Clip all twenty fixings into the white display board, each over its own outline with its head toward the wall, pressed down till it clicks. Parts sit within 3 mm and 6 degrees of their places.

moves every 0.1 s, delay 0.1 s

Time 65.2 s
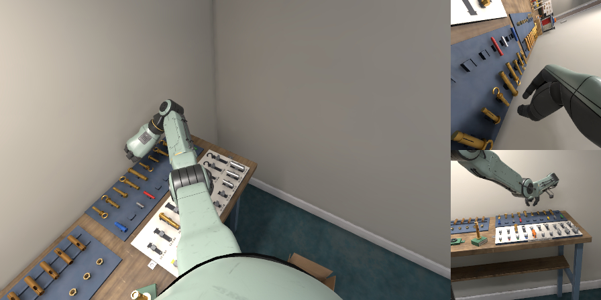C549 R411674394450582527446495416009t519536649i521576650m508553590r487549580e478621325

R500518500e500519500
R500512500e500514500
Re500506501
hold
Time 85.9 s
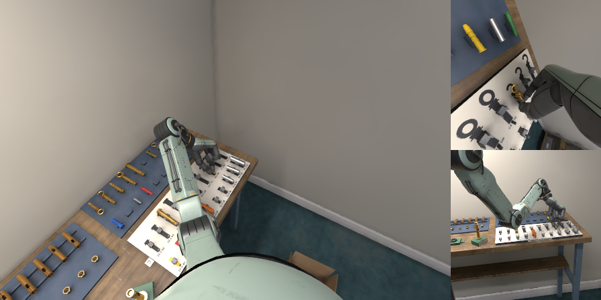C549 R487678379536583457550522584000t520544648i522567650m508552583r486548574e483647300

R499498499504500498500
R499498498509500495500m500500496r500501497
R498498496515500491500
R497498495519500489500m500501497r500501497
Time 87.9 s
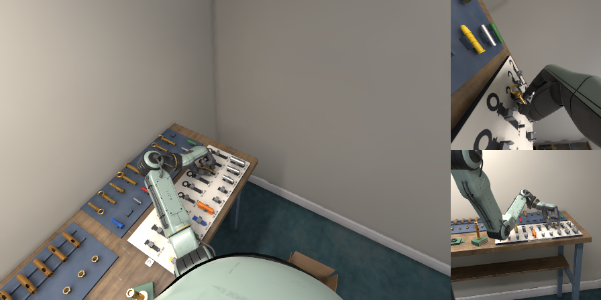C549 R486678378557582493549474583004t519539648i521573650m508553577r486550569e482657282

Rm500500508r500499507
Rt500499500r500499506
Rm499500506r500499505
hold
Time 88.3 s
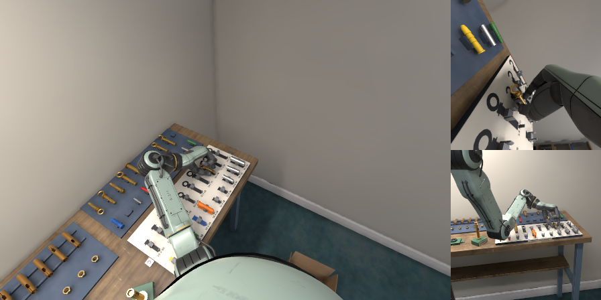C549 R486678378557582493549474583005t519539648i521574650m508552586r486549577e482657282

R501500500497500501500m500500503
R501500501492500504500r500500501
R501500503488500507500
R502500504485500509500
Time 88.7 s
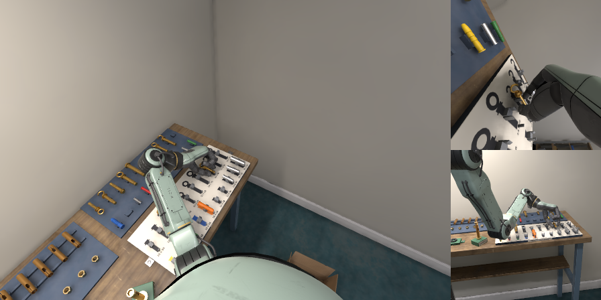C549 R486678378553584486550482585006t519538648i521574650m508552589r486548580e482655286

R502499504483500510500
R502499503483500511500
R502500502485500510500
R502500502487500507500t500499500i499501500
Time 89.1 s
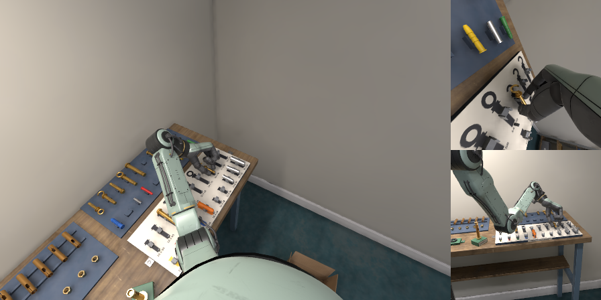C549 R487678379540585465550511586006t519538648i521574650m508552589r486548580e483649296

R501499502492500504500t500503500i500498500
R500499501i500496500
R500500500500500501500t500504500
Rt500503500i500496500
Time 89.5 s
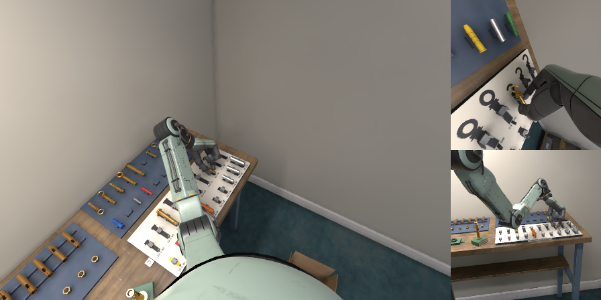C549 R487678379536583457549523584002t519541648i521572650m508552589r486548580e483647300

Rt500503500i500496500
Rt500503500i500496500
Rt501500500i500499500
Rt501505498i501495498m500500499r500500499
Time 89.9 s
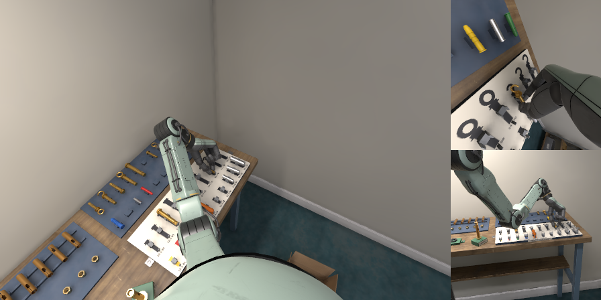C549 R487678379535583457549523584000t519543649i521569651m508552589r486548580e483647300

Rt501509497i501490496m500500496r500500496
Rt501512496i502488495
Ri502489496m500500496r500500496
Rm500500496r500500497
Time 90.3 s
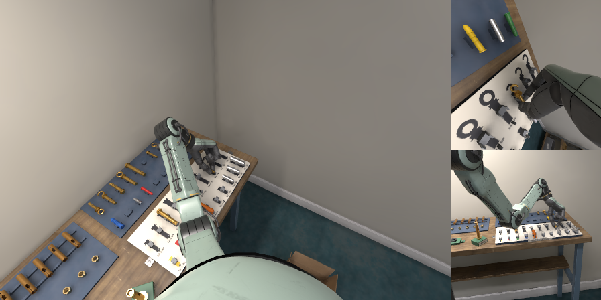C549 R487678379535583457549523584000t519544648i522567649m508552586r486549576e483647300

Rm500500496r500500497
Rm500500496r500501497
R500499499501500499500
R499498499504500498500m500500496r500501497
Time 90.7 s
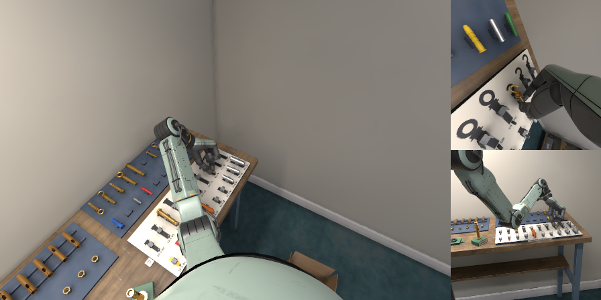C549 R487678379536583457550522584000t519544648i522568650m508553581r486549572e483647300

R499498498509500495500
R498498496515500491500m500501497r500501497
R497499495519500489500
R498500496520500488500
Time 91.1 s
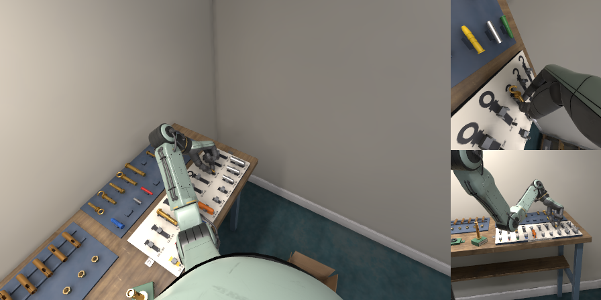C549 R486677379544585472551503586000t519544648i522568650m508553577r486550569e482653290

R498501497517500489500m500501499r500501499
R499503497514500492500
R499503498509500495500
R500502499t502510497
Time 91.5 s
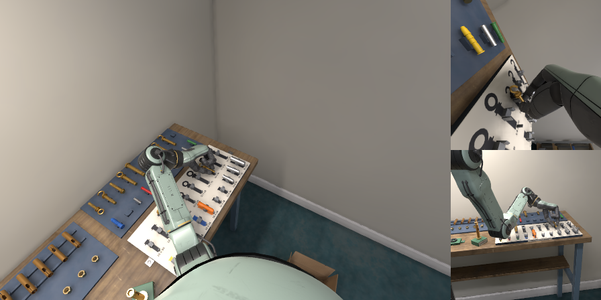C549 R486678378556583492549475583000t519544648i522568650m508555576r486551568e482657282

R500501500t501505499i501495499
Rt500499500i500500499
Ri500501500
Rt500499500
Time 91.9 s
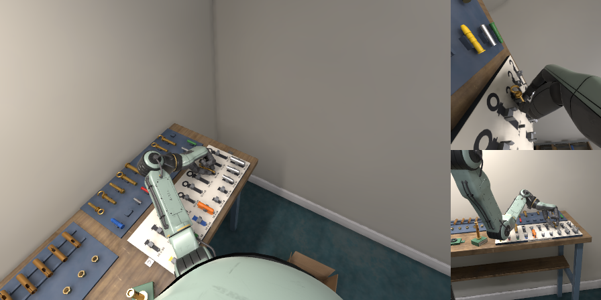C549 R486678378557582493549473583000t519543648i522569650m508555576r486551568e482657282

Rt500499500i500501500
Rt500498500i500501500
hold
hold
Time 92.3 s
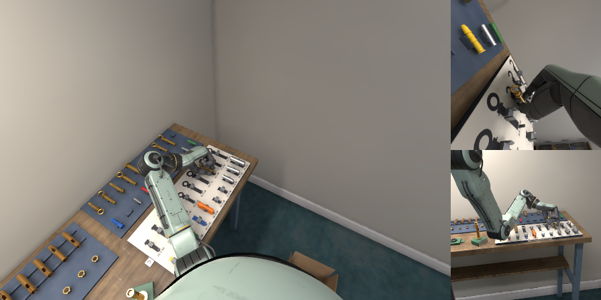C549 R486678378557582493549474583002t519541648i522570650m508555576r486551568e482657282

hold
R501499501495500503500
R501499502490500506500
R501499503486500508500i499501500m500500501r500500501
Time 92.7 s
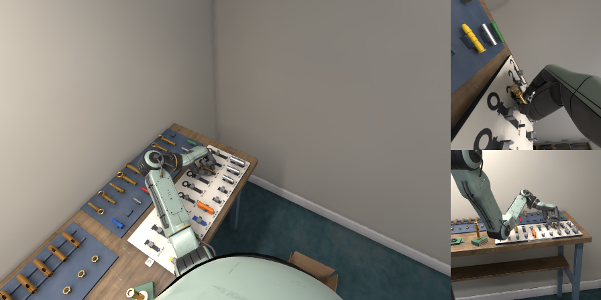C549 R486678378554583488550479584003t519541648i522570650m508555576r486551568e482656285

R502500503484500509500t500499500i499502500m500501504r500498505
R502499504483500510500m500498507r500497507
R502500503483500510500t501498500i500502500m500498509r500498508
R502500503486500509500m499499505r500499506
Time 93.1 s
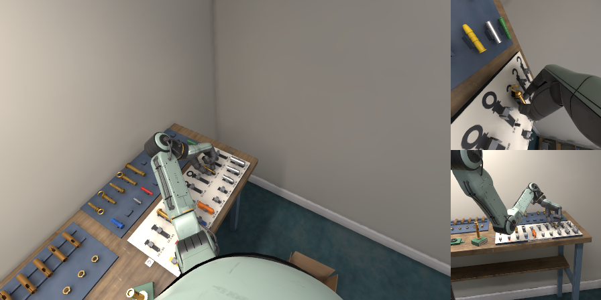C549 R487678379542585468551507586004t519540648i521572650m508553581r486549574e482650295

R502499502490500507500t500500501i500499501m499500507r500500505
R501499501494500504500t500503501i500496501
Ri500495500
Rt500505500i501493500
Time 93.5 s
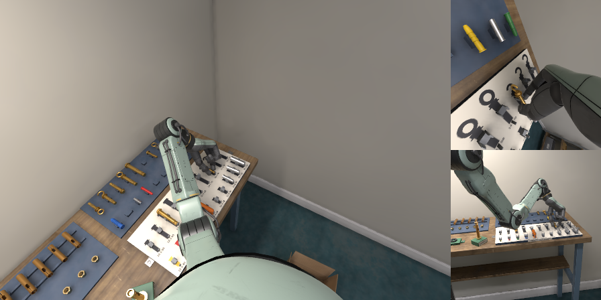C549 R487678379535583456549523584002t519541649i521571651m508553589r486549580e483647300

Rt500506500i501493500
Rt500501499i501497499
Rt500505498i501493497m500500499r500500499
Rt501510496i502489495m500499496r500500496
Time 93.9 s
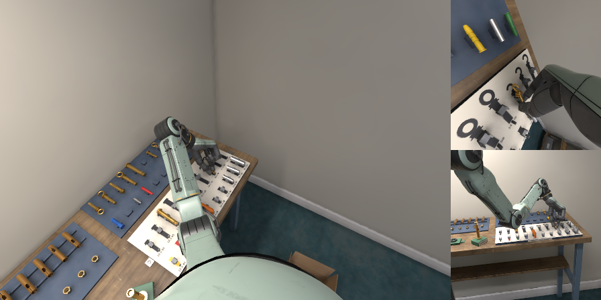C549 R487678379535583456549523584000t519542649i522568651m508553590r486549580e483647300

Rt501514496i502486495
Rm501500496r500500496
Rm501500496r500500497
Rt502512496m500500496r500500497
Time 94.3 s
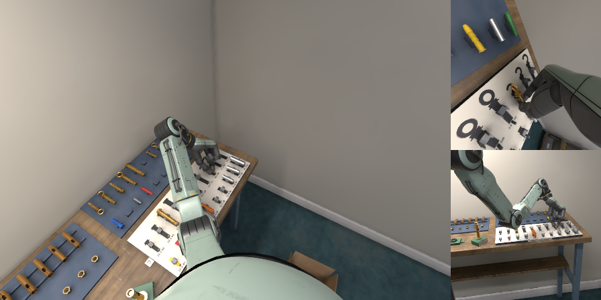C549 R487678379535583457549523584000t519544648i522568651m508552585r486549575e483647300

Rm500500496r500501497
R499499500503500498500
R499498499506500496500m500500496r500501497
R499498497511500493500
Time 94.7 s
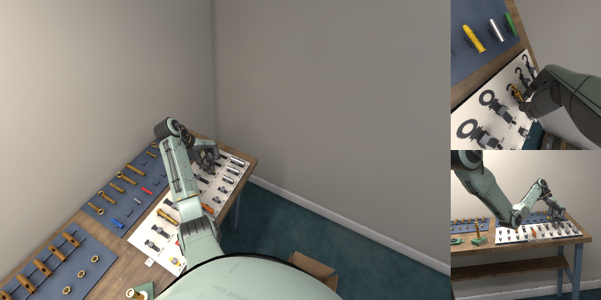C549 R486678379537583459550519584000t519544648i522567650m508552581r486550572e483648298

R498498496517500490500m500500497r500501497
R497499496520500489500m500501498
R498500496519500489500
R499502496516500490500m500501498r500501499
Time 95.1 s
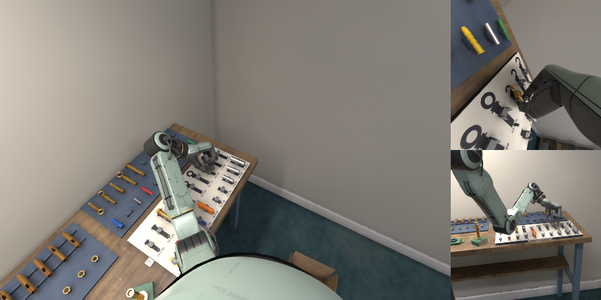C549 R486677379549585481551490586000t519544648i522567650m508553577r486551568e482655286

R499503498512500492500
R499503499506500496500
Rt502509497i502490496
R500501500500500500500t501503499i501496499
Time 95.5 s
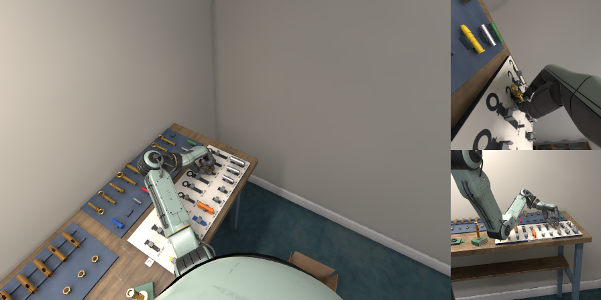C549 R486678378557582493549473583000t519544648i522567650m508554575r486552568e482657282

Rt500499500i500501500
hold
Rt500499500
Rt500499500i500501500
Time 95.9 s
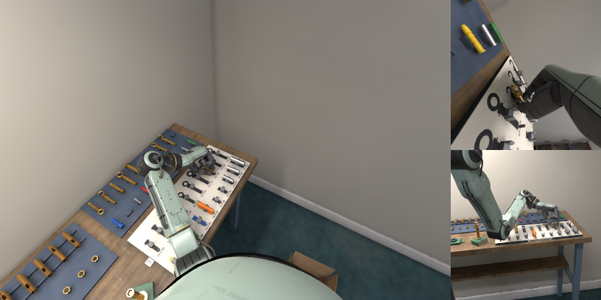C549 R486678378557582493549473583000t519542649i522569651m508554575r486552568e482657282

Rt500497500i499503500
Rt500495500i499506499m500498503r500498504
Rt500497500i499504499m500499508r500499506
Rt500499500m500499506r500499506
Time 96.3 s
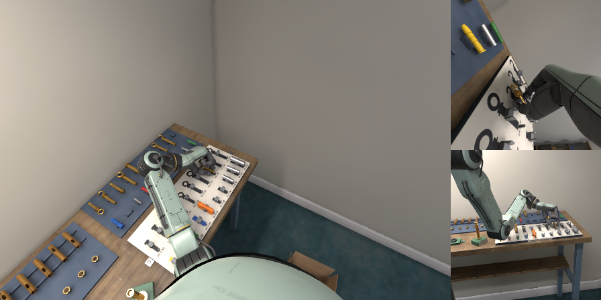C549 R486678378557582493549473583005t519538649i521573650m508552577r486550570e482657282

Rm500500504r500499507
Rm500498505
Rr500499504
Rm500499504r500499502
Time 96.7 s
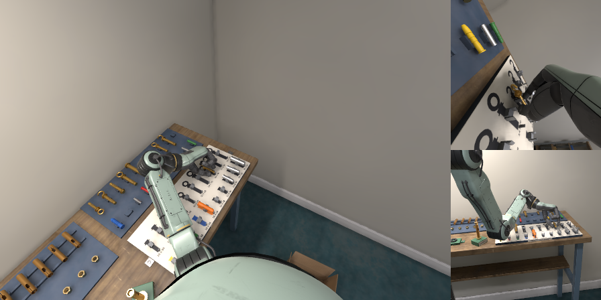C549 R486678378557582493549473583005t519538649i521574650m508551585r486549578e482657282

Rm500501502
Rr500500501
R501500501495500503500m500501502
R501499502490500506500m499501502
R502499503486500508500
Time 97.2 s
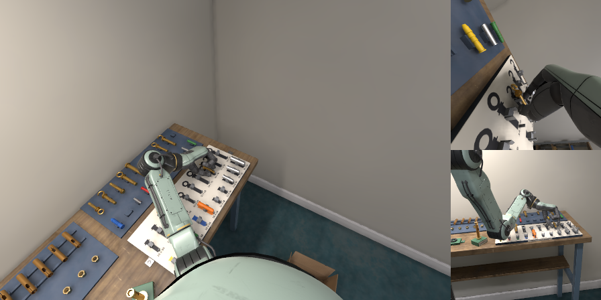C549 R486678378554583488550479584005t519538649i521574650m508551588r486548580e482656285

R502500503484500509500
R502499504483500510500
R502499503483500510500
R502499503486500509500
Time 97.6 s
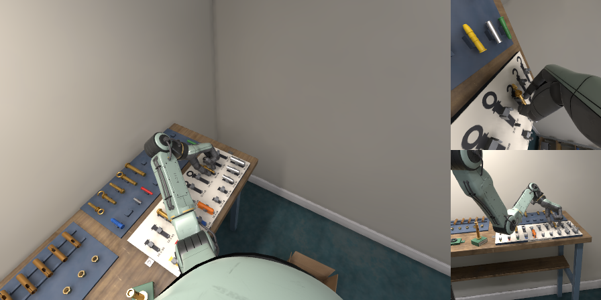C549 R487678379543585468551507586006t519538649i521574650m508552589r486548580e482650295

R501500502490500507500t500501500
R501500501494500504500t500505500i500497500
hold
R500499500t500504500i500496500
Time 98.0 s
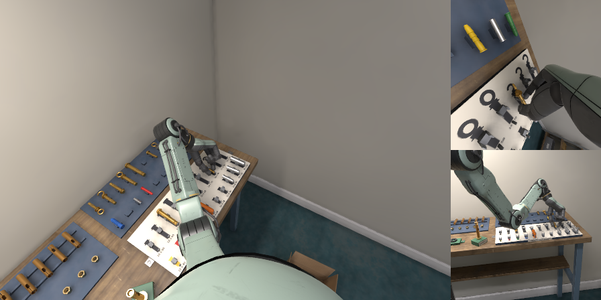C549 R487678379535583456550523584002t519541649i521573650m508552589r486549580e483647300

Rt500504500i500496500
Rt500504500i500496500
Rt500500499i500499500
Rt501504498i501496498m500500499r500500499
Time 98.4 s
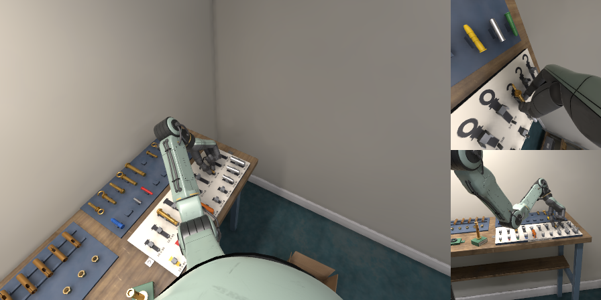C549 R487678379535583456550523584000t519544649i521570650m507552589r486549580e483647300

Rt501509497i501491497m501500496r500500496
Rt501513496i502489496
Rm500500496r500500496
Ri502489496m500500496r500500497
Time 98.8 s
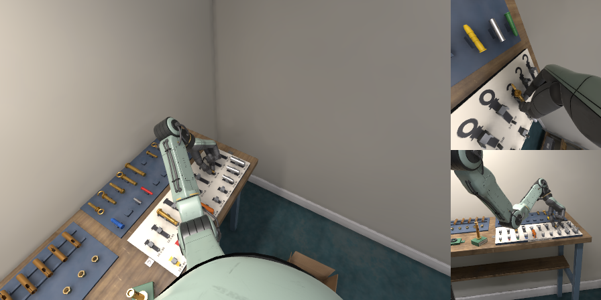C549 R487678379535583457550523584000t519545648i522569650m508552586r486549576e483647300

Rt502511497m500500496r500500497
Rm500500496r500501497
Rm500500496r500501497
R500499499503500499500
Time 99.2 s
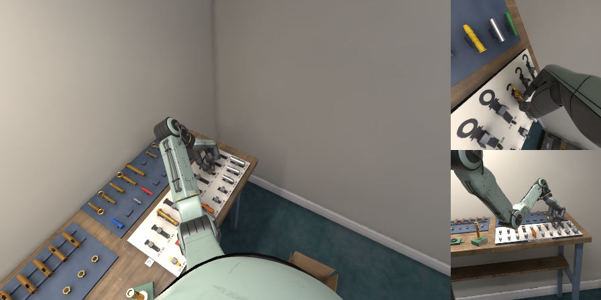C549 R487678379535583457550523584000t519545648i522569650m508552581r486549572e483647300

R499498499506500497500m500500497r500501497
R498498497511500493500
R498498496517500490500m500501498r500501498
R498499496520500488500
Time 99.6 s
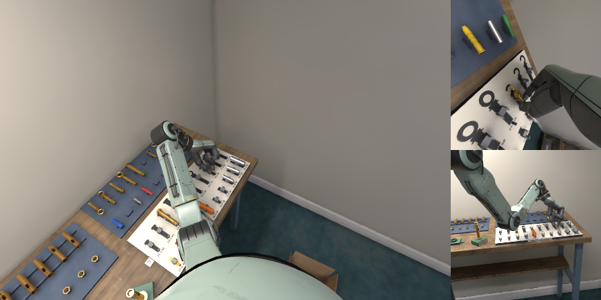C549 R486677379542585467551508586000t520545648i522568650m508552577r486550569e482652292

R498501496519500488500
R498502497516500490500
R499503498512500493500
R500502499506500496500
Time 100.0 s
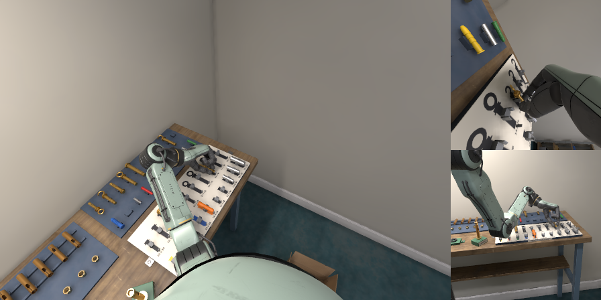C549 R486677378555583490550477584000t519545648i522568650m508553577r486551568e482657282

R500502499t501508497i501492497m500501499r500501499
Rt500503499i500497499m500500499r500501500
R500500500500500500500t500499500i500501500m500499500r500499500
R500500500m500499501r500499501
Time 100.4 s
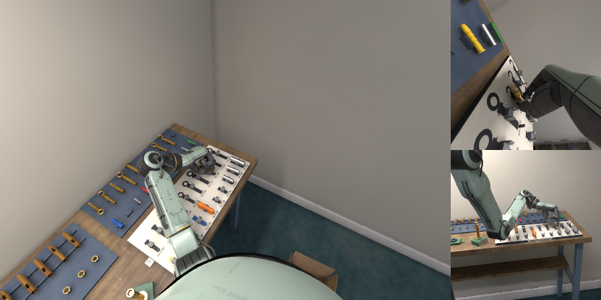C549 R486678378557582493549473583000t519544648i522569650m508554576r486552568e482657282

Rt500499500i500501500
hold
Rt501497500i500502500
Ri500503500
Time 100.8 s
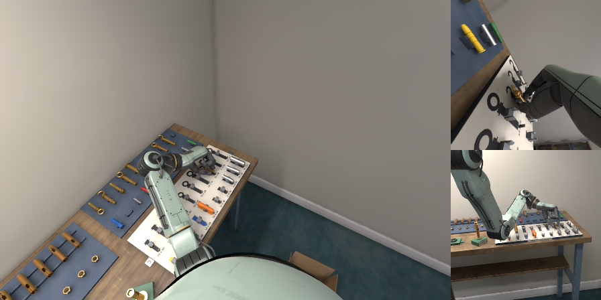C549 R486678378557582493549473583000t519543648i522571650m508553577r486551569e482657282

Ri500502500
Rt500498500m500498504r500499505
Rm500499508r500499506
Ri499501500r500499507
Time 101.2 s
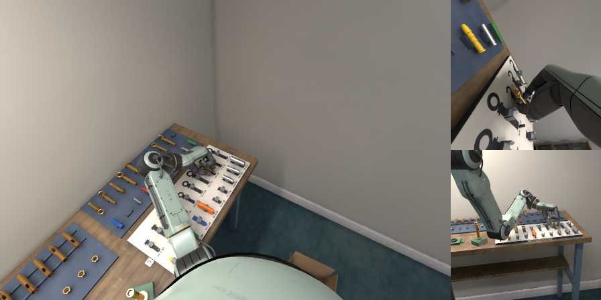C549 R486678378557582493549473583003t520540648i522573650m508552579r486550571e482657282

Rt500499500r500499506
Rm500500503
Rr500499503
Rm500500503
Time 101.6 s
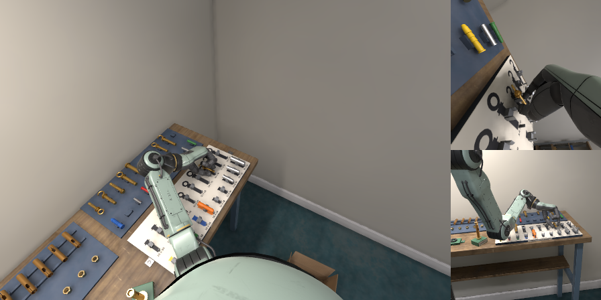C549 R486678378557582493549473583005t520539648i521574650m508552586r486548579e482657282

R501500501495500503500m500500503r500500501
R501499502490500506500
R501499503486500508500m499501502
R502500503484500510500
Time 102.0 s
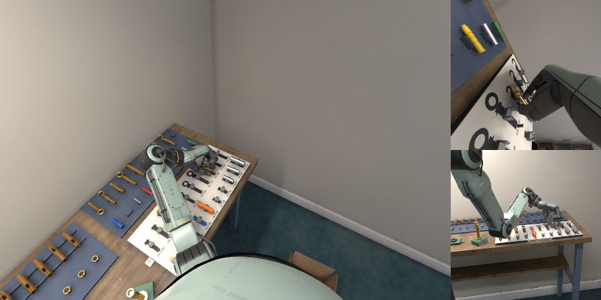C549 R486678378551584482551488585005t520539648i521574650m508552589r486548580e482655287

R502499504483500510500
R502499504483500510500
R502500503486500509500
R502500502490500507500t500501500
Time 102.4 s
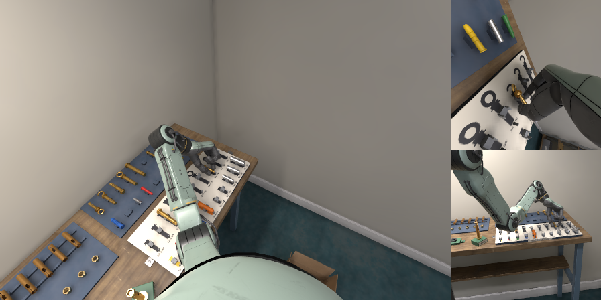C549 R487678379538584461550517585005t520539648i521574650m508552590r486548580e483649297

R501499501494500504500t500504500i501497500
R500499500498500501500
Rt500504500i500496500
Rt500504500i500497500
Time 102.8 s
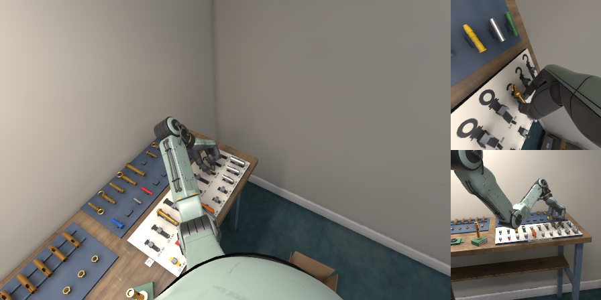C549 R487678379535583456549523584000t520543648i522571650m507552590r486548580e483647300

Ri500496500
Rt500499500i500499500
Rt500504498i500495498m500500498r500500499
Rt501509497i502491497m501499496r500500496
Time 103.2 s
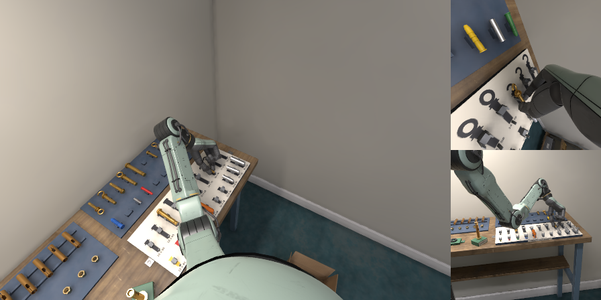C549 R487678379536583457549523584000t520543648i521569650m507553590r486548580e483647300

Rt501512496i502489496
Rm500500496r500500496
Rm500500496r500500497
Rm500500496r500500497
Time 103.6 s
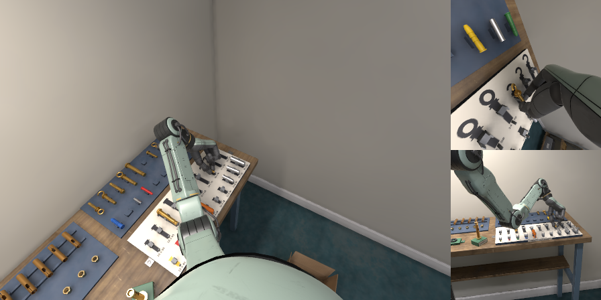C549 R487678379536583457549523584000t520545648i522569650m508552584r486548574e483647300

Rm500500496r500501497
hold
R500499499502500499500m500500496r500501497
R499498499506500497500
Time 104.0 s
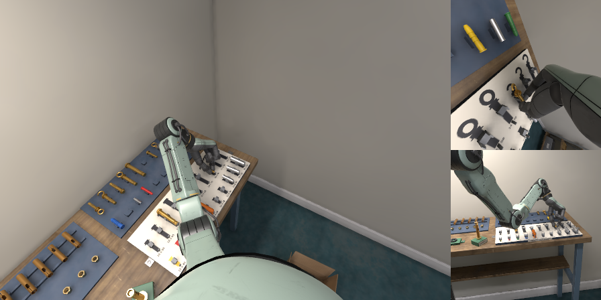C549 R487678379536583458550521584000t520545648i522569650m508552580r486549571e483648299

R498498498512500493500m500500497r500501497
R498498496517500490500
R498499495519500488500m500501498r500501498
R498500496519500488500
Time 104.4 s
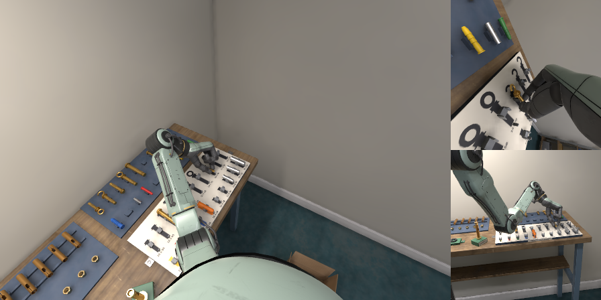C549 R486677379547585477551495586000t520545648i522568650m508553577r486551568e482653289

R498502497516500490500
R499503498512500493500
R500503499507500496500
R500502499t501508498i501492498m500501500r500501500
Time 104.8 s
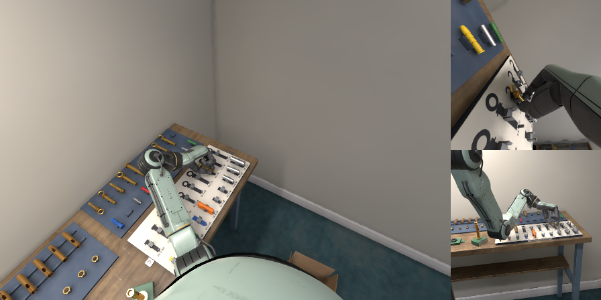C549 R486678378557582493549473583000t519545648i522568650m508553576r486551567e482657282

Rt500503499i500497499m500501500r500501500
Rt500499500i500501500m500499500r500499500
Rm500499500r500499500
Rt500499500i500501500
